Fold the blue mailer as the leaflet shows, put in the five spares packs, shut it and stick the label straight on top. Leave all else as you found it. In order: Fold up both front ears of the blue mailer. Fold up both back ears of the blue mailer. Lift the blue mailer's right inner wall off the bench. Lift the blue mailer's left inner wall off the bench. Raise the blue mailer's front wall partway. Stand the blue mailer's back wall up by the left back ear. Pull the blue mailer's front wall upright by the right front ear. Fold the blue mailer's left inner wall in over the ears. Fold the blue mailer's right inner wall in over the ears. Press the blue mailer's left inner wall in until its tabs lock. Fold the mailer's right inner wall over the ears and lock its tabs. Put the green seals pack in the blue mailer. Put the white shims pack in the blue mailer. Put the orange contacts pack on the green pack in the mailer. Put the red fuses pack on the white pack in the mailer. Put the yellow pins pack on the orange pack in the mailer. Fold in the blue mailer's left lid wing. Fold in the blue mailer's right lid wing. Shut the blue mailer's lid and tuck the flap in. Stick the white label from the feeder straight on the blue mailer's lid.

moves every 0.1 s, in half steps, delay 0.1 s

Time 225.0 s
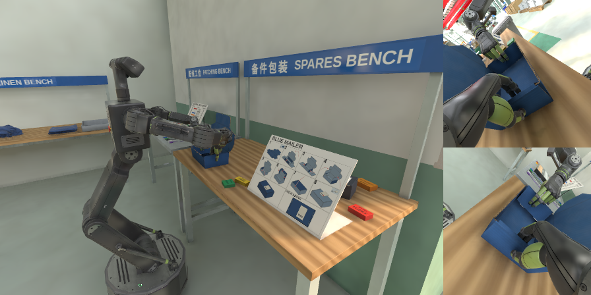C518 R487626569503600508449494586003t516545623i523564624m506563623r489546558l478542551e477562478 L457624625509599487458516589031t515468624i524421625m507421625r490458561l479460557e374563664

Lt501493498i499503500m500504500
Lt501492498i499504500l500500499
Lt501491497i500505499m500505499r500501500
L497514506t501489497i500505500
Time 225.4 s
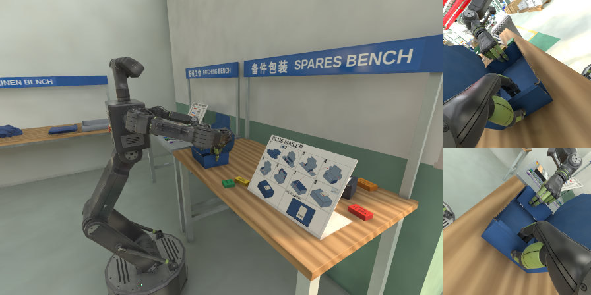C518 R487626569503600508449494586003t516545623i523564624m506563623r489546558l478542551e477562478 L457624625508599487458515590029t515467624i523423625m507423625r490458561l478460556e374563664

Lt501488497i500505500m500505499
Lt501487496r500501500l500500499
Lt501485495i500506499m499505499
Lt502483495i499506499m499506499r500501499
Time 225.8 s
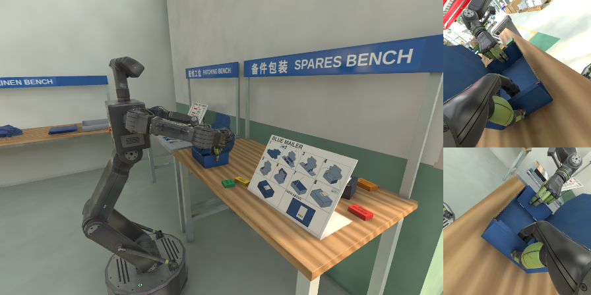C518 R487626569503600508449494586003t516545623i523564624m506563623r489546558l478542551e477562478 L457624625508599487458515590025t515466624i524425625m506426625r490457560l478460555e374563664

Lt502482494i499507499l501500499
Lt502481493m500505499
Lt502480493i500506499m500505499l501499499
Lt502479492i500506499m500506499
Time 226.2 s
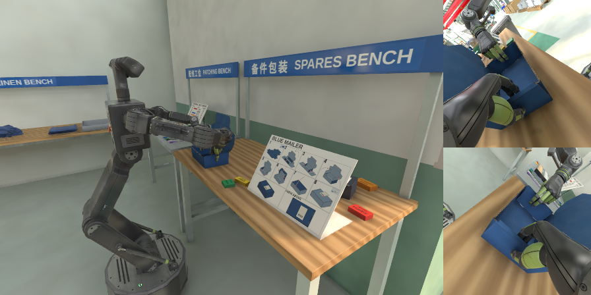C518 R487626569503600508449495586003t516545623i523564624m506563623r489546558l478542551e477562478 L457624625508599487459515590020t515465624i523429625m506429624r489456560l479460554e374563664

Lt502477491i500507498
Lt502477491m500505499r500501499l500500499
Lt502476490
Lt502475489m500504498
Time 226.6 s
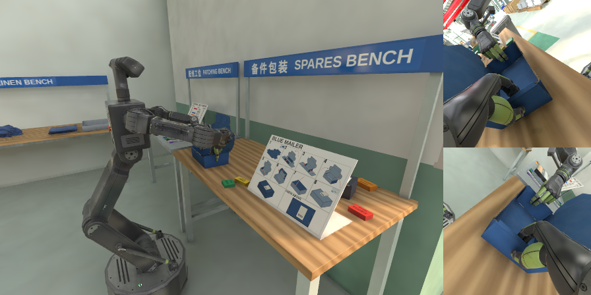C518 R487626569503600508449495586003t516545623i523564624m506563623r489546558l478542551e477562478 L457624626508599488459515590016t516463624i523432624m506432624r489455559l478459553e374563664

Lt502474488i499505499
Lt502473488m500504498l500499499
Lt503473487i499505499m500504499
Lt503472486i499505499m500504499r500501499
